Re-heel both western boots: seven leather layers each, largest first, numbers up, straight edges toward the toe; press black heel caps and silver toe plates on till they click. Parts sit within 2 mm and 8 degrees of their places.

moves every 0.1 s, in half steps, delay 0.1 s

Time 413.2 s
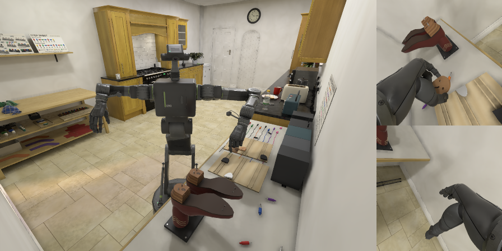C526 R375612481500600500497500400096t515488623i521606624m504606625r487607622l472604602e343582574 L560637459499600499560501580029t515484624i515424625m506455563r490457556l478458551e615583544

L404458403498502502500
L406458406498502502500
L406456404
L408456406
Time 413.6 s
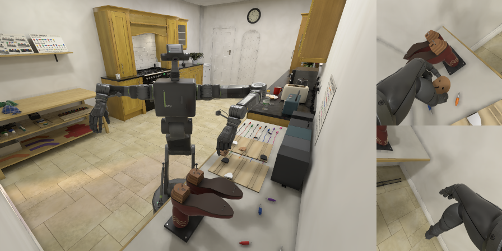C526 R375612481500600500497500400096t515488623i521606624m504606625r487607622l472604602e343582574 L540628439499600500561501579029t515484624i515425625m506455563r490457556l478458551e608568515

L404458403498502500500
L404472403
L406486404
L413496411498502502500e411490412
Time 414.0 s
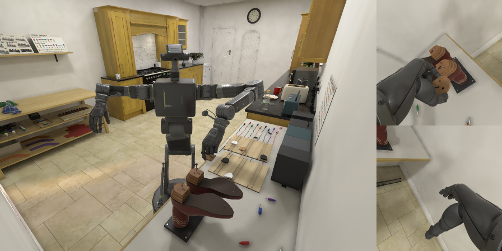C526 R375612481500600500497500400096t515488623i521606624m504606625r487607622l472604602e343582574 L522623421499600500562501578029t515484624i515424625m506455563r490457556l478458551e595561496

L425506423e419500428
L455524450e447510455
L483534477
L503524494
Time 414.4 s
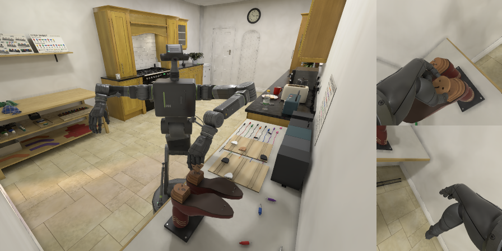C526 R374612480500600500497500400096t515488623i521606624m504606625r487607622l472604602e343582574 L507627408499600499563501578029t515484624i515424625m506455563r490457556l478458551e578562481

hold
hold
L502498500
hold
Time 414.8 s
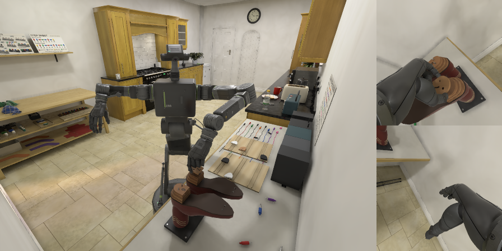C526 R375612480500600500497500400096t515488623i521606624m504606625r487607622l472604602e343582574 L508628408498600499563502578029t515484624i515424625m506455563r490457556l478458551e578563480

L502500500498500498500
L504504503496498497500
L504510503
L504512503
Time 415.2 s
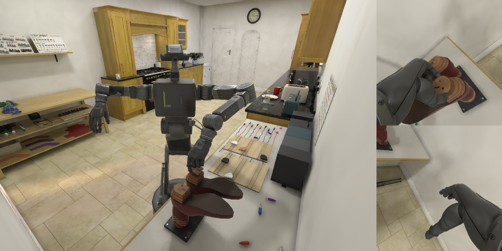C526 R375612480500600500497500400096t515488623i521606624m504606625r487607622l472604602e343582574 L508629408500600497562502578029t515484624i515424625m506455563r490457556l478458551e578562480

L504512501
L502510500t502491499
L502506500
hold
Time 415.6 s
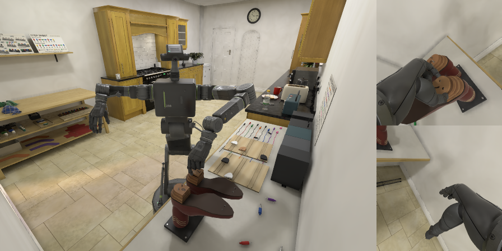C526 R375612480500600500497500400096t515488623i521606624m504606625r487607622l472604602e343582574 L508631408500600497562503578029t515484624i515425625m506455563r490457556l478458551e578563480

hold
hold
hold
L504500503
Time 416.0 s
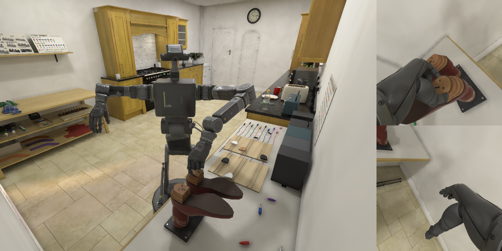C526 R375612480500600500497500400096t515488623i521606624m504606625r487607622l472604602e343582574 L508632408500600497562503578029t516484624i515425625m506455563r490457556l478458551e578564480

hold
L504498503
hold
hold
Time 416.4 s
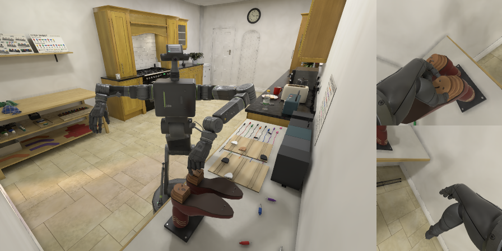C526 R375612480500600500497500400096t515488623i521606624m504606625r487607622l472604602e343582574 L508632408500600497562503578029t516484624i515425625m506455563r490457556l478458551e579564480

L502500500t500492499i501508499
Lt500496500i500503500
Lt500501500i500499500
L502492502i500499500
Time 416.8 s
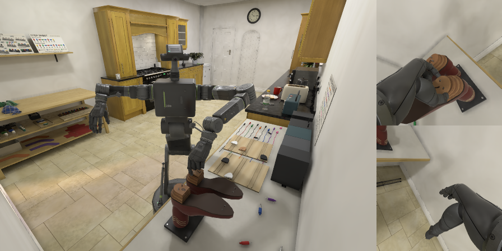C526 R375612480500600500497500400096t515488623i521606624m504606625r487607622l472604602e343582574 L508632408500600497562503578030t516485624i515424626m506455563r490457556l478458551e579564480

L504470503t500502500i500498500
L511448508t500502500i500498500
L539450535t500504500i500496500m500500501r500500501e539474537
L573468565t500507500i500492500m500501505r500503503l500500503
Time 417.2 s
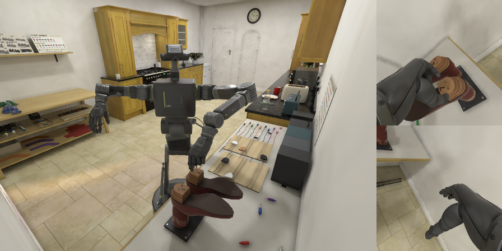C526 R375612480500600500497500400096t515488623i521606624m504606625r487607622l472604602e343582574 L510625409500600497562503578033t516486624i515422626m506455563r490457556l478458551e580562482

L596488585500498500500t500505500m500502507r500502506l501502505
L601506591m500502508r500501504l501502506
L600526593m500500506r500500503l500501503
L594538592502500498500m500499504r500500502l500500502e572536605
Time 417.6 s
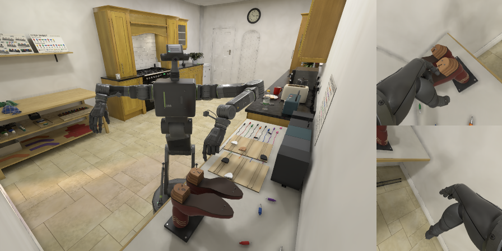C526 R375612481500600500497500400096t515488623i521606624m504606625r487607622l472604602e343582574 L531625429500600496561503579041t516492624i515414626m506457571r490459561l479460557e601564504

L592544592504498499500t499500500r500500502l500500502
L588546591m500500502r500500502
L588548595m500500501r500500502
L587548597r500500502l500501501
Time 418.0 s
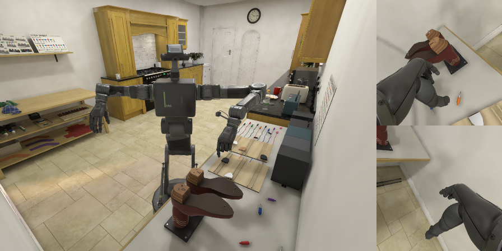C526 R375612481500600500497500400096t515488623i521606624m504606625r487607622l472604602e343582575 L548633446500600497560502580042t515492624i515414626m506457574r490460563l478460558e611572522

L583544597r500500502
L583546601502498500500
L579546602r500500501
L576546604l501500500
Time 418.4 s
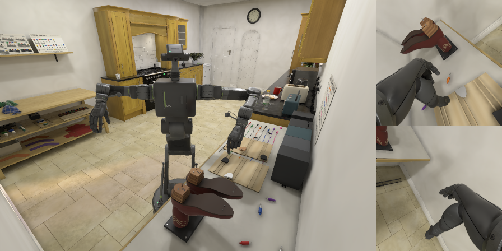C526 R375612481500600500497500400096t515488623i521606624m504606625r487607622l472604602e343582575 L568644470500600497560503580042t515492624i515414626m506457574r490460566l478461559e613589560

L572544603502500498500
L570546603e448528621
L570546607504498499500e439526616
L565544608e434516605
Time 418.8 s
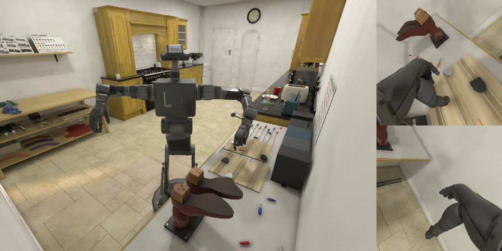C526 R375612481500600500497500400096t515488623i521606624m504606625r487607622l472604602e343582574 L581652490500600498559502581042t515492624i515414626m506457574r490460566l479461559e606594581

L563544610e434500595
L561546609502500500500e447466576
L559546611e462434559
L559544611e473424542
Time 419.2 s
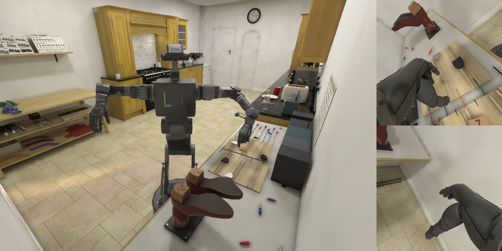C526 R375612481500600500497500400096t515488623i521606624m504606625r487607622l472604602e343582574 L594662514500600499558501581042t515492624i515414626m506457574r490460566l479461559e593594601

L554542602502498498500e479442527
L548540591e488460514
L532540564e500476502
L520538536e509488493
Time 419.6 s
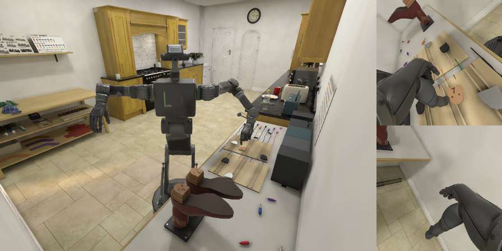C526 R375612481500600500497500400096t515488623i521606624m504606625r487607622l472604602e343582574 L605671535500600499557501582042t515492624i515414626m506457574r490460566l479461559e588582607

L510524514e507498493
hold
hold
hold
L498498498
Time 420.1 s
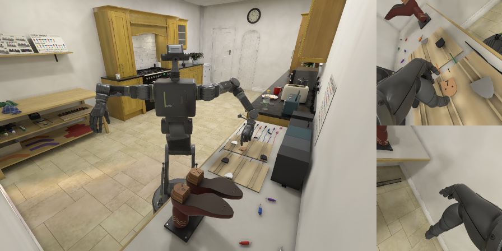C526 R375612481500600500497500400096t515488623i521606624m504606625r487607622l472604602e343582574 L606675538500600500558500582042t515492624i515414626m506457574r490460566l479461559e590580606

hold
L499500496
L499500494
hold
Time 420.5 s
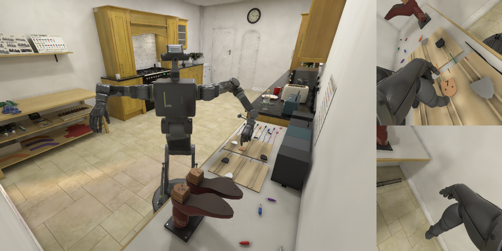C526 R375612481500600500497500400096t515488623i521606624m504606625r487607622l472604602e343582574 L606675538500600500558500582042t515492624i515414626m506457574r490460566l479461559e590580606

L498498498
hold
hold
L501520496
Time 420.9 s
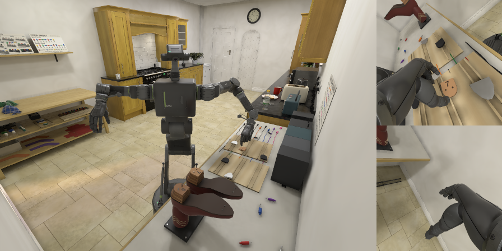C526 R375612481500600500497500400096t515488623i521606624m504606625r487607622l472604602e343582574 L606675538500600500558500582042t515492624i515414626m506457574r490460566l479461559e590580606

L503540496
L503548496
L502546498
L500536498
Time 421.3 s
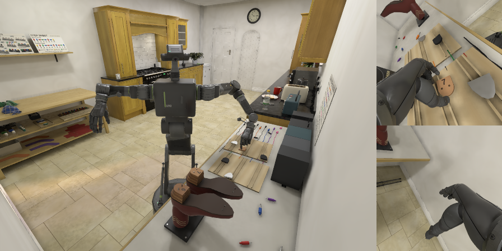C526 R375612481500600500497500400096t515488623i521606624m504606625r487607622l472604602e343582574 L606683537500600499558500582042t515492624i515414626m506457574r490460566l479461559e591585604

L500524498
L500510498500498500500
hold
hold
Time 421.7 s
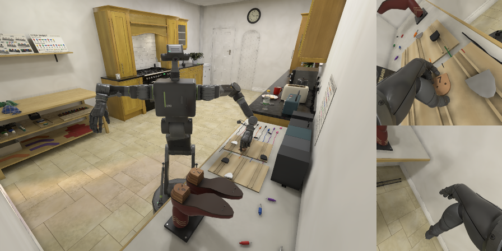C526 R375612481500600500497500400096t515488623i521606624m504606625r487607622l472604602e343582574 L606687537500600500557500582042t515492624i515414626m506457574r490460566l479461559e592589603

Lt500498500i500502500
Lt500492500i500507500
Lt500489500i500511500
Lt500499500i500503500
Lt500497500i500503500m500500499r500500499
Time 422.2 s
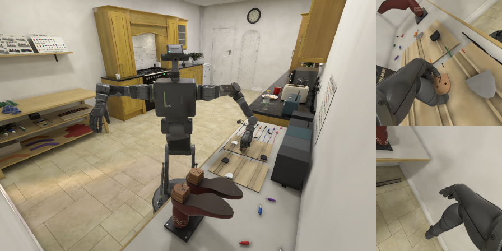C526 R375612481500600500497500400096t515488623i521606624m504606625r487607622l472604602e343582574 L606687537500600499557500582034t515487625i515420626m506457574r490460566l479461559e592589603

Lt501493499i501507499m500500497r500500497l500500497
L500496498
L501480494t501490499i501509499m500500497r500500497
L501460484m500500497r500500497l501499498
L506450450m500500497l501499498
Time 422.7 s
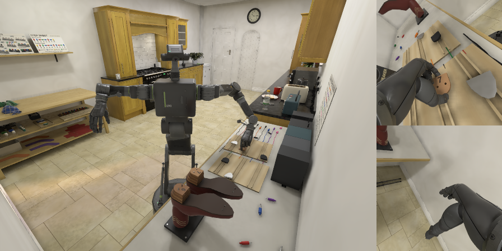C526 R375612481500600500497500400096t515488623i521606624m504606625r487607622l472604602e343582574 L607683536500600499557500582032t515486624i515421625m506456570r490460562l479460556e592587603

L510448413500500502500t500491499m500500497r500500497l501499498e542476454
L515450385498498502500m500500497r500500497l500500498e553480436
L516454375e552484429
L515454373498496502500m500500497r500499497l500500498
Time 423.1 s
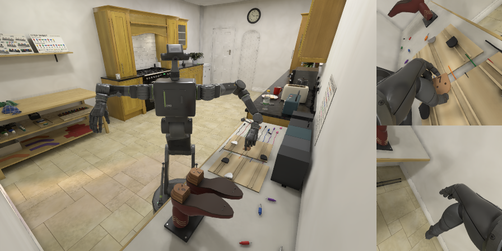C526 R375612481500600500497500400096t515488623i521606624m504606625r487607622l472604602e343581574 L609674518499600499556501583032t515485624i515421625m506456567r490460559l479460554e599583595

L512452374498494502500
L510448374498492502500
L509450374498492502500m500499498r499499499l500499499
L503448371496490501500
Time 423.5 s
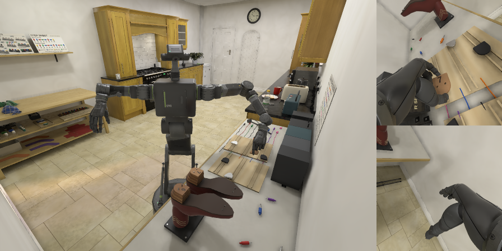C526 R375612481500600500497500400096t515488623i521606624m504606625r487607622l472604602e343582574 L612664492498600498553503585032t515485624i515421625m506456564r491459557l479460552e609581578

L499448370496488499500
L494446373498486500500r500498499l500499499
L488446374498486502500
L482448375498484502500
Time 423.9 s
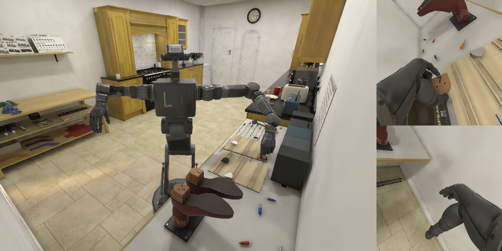C526 R375612481500600500497500400096t515488623i521606624m504606625r487607622l472604602e343582574 L611653465497600496545505589032t515485624i515421625m506455563r490457556l478458551e614580560

L473450378498480502500
L463452376496476501500
L453454379496474501500
L442456385497472504500
